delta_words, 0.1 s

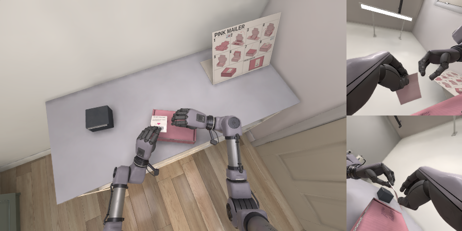R 12 661 217, -80 59 12, -58 -81 8, 14, tips 15 32 124, 22 61 125, 5 61 126, -12 62 121, -31 63 110. L -68 662 185, 44 18 88, 1 98 -21, 0, tips 15 -42 123, 21 -53 125, 5 -53 125, -11 -49 121, -29 -50 110. Base. Camera 1605, 0 93 36, 100 0 0

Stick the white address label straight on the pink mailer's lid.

R left 1 open 1t500500500i500500500m500500500r500500500l500500500 L left 1 tipaway 0 open 1t502489496i499509496m500505498r500500500l500500500 B511481450
